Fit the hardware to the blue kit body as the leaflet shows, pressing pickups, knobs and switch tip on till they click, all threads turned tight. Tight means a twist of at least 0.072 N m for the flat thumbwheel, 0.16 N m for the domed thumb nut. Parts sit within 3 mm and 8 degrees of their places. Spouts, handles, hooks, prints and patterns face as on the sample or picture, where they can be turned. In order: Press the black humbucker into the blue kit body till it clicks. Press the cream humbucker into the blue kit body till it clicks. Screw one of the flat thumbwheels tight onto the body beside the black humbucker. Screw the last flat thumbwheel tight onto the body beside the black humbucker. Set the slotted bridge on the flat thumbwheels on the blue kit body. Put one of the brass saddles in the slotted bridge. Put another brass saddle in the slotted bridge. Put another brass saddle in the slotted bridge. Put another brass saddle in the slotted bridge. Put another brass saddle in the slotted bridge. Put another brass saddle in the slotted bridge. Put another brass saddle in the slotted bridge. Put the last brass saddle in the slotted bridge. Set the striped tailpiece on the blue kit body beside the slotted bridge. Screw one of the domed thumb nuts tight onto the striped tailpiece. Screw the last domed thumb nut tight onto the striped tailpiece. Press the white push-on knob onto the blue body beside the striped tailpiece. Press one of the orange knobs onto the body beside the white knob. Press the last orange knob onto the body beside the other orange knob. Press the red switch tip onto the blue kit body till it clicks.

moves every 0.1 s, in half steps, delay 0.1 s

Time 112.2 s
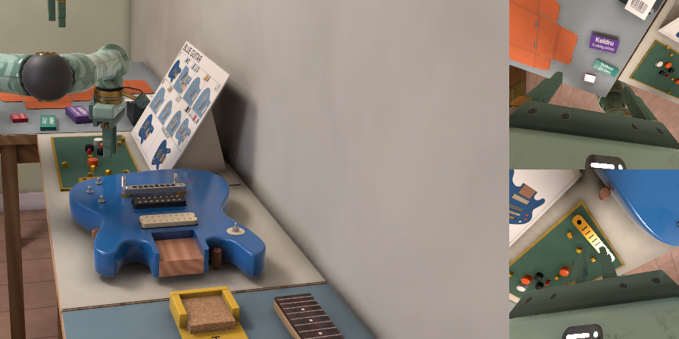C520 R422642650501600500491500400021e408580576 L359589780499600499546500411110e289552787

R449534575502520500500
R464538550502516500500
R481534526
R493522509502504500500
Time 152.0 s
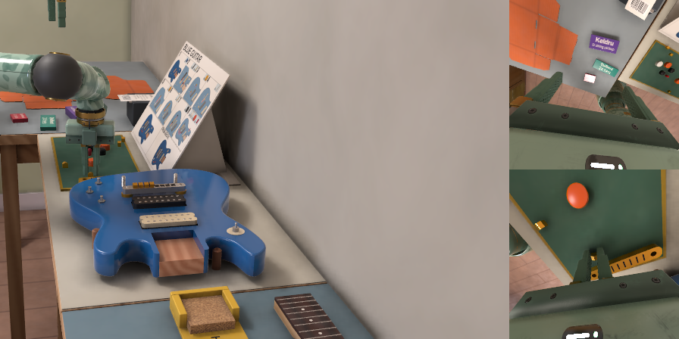C520 R411656653500600500599500515012e411581582 L359589780499600499546500411110e289552787

R510454487500514500500
R525442473500530500500
R548442447500546500500
R567448427500558500500
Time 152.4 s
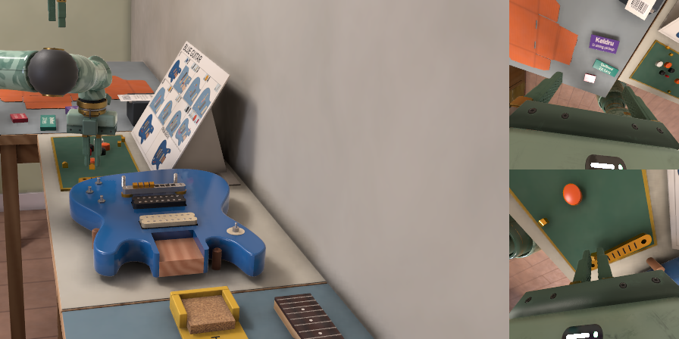C520 R414648650500600500600500504012e409578579 L359589780499600499546500411110e289552787

R580458414500564500500
R583466409498564500500
R585468407498564500500
R585470407498566498500
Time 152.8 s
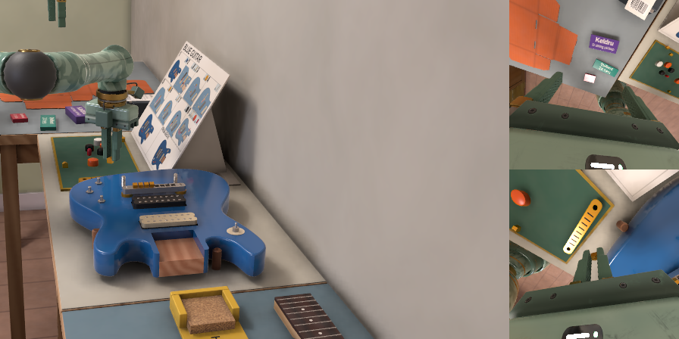C520 R429638634500600501593501462012e401577566 L359589780499600499546500411110e289552787

R585468407498566498500
R585470407498564500500
R583478411498562500500e496490496
R578488416498558498500
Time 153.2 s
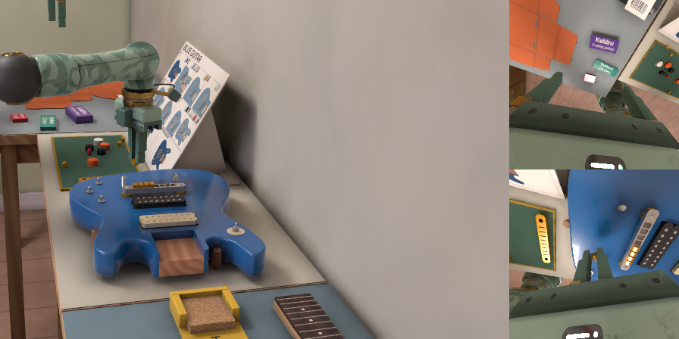C520 R447632615500600501566501425012e397578560 L359589780499600499546500411110e289552787

R560508434496548498500
R539528456498538500500
R519532478498524500500
R507522493498512498500
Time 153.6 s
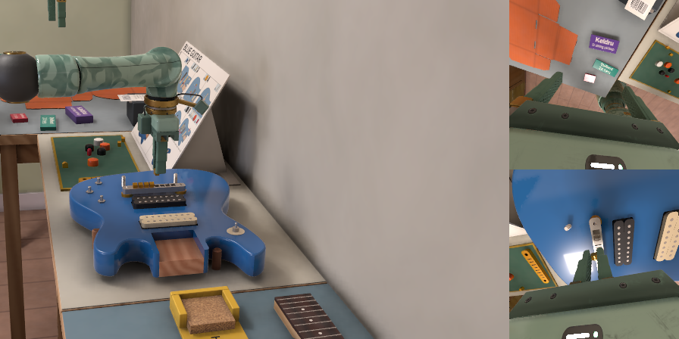C520 R460634601499600501533501406012e398578561 L359589780499600499546500411110e289552787

R500510498
hold
hold
hold
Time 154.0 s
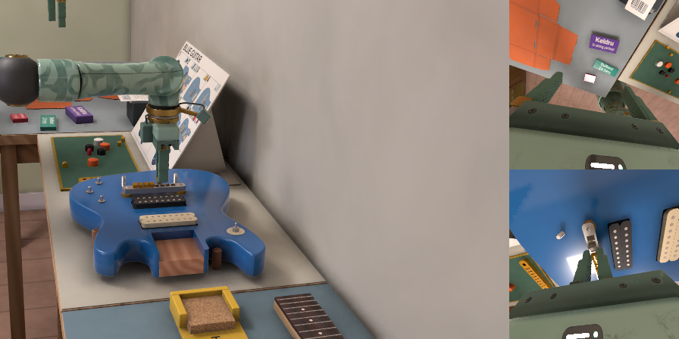C520 R460636600501600500531500405012e398579561 L359589780499600499546500411110e289552787

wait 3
R498502500
R496504500
R494504499
R494504499
R494504499
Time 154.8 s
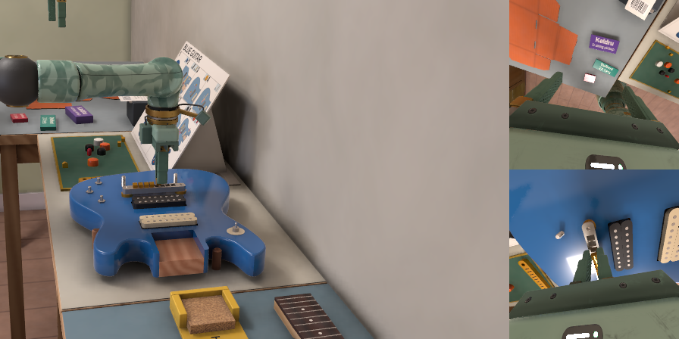C520 R459637600501600500531500405012e398579561 L359589780499600499546500411110e289552787

R496504500
R498504500
R498506498
R498508498
R498510498
